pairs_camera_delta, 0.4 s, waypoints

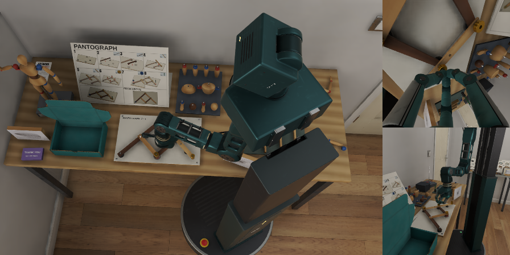R -68 37 1576, 30 -1 95, 53 -83 -18, 0, tips 0 -6 153, 7 4 154, -7 4 154. Base. Camera 2328, 0 -40 -92

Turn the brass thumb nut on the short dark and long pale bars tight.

position x=+1 y=+0 z=+1 rotation rx=-0.3 ry=-21.4 rz=-49.3 thumb thumb_x=+0 thumb_y=+3 thumb_z=-2 index index_x=-6 index_y=-4 index_z=-4 middle middle_x=+5 middle_y=-3 middle_z=-3 | base forward=+0 left=+0 turn_left=+0.0
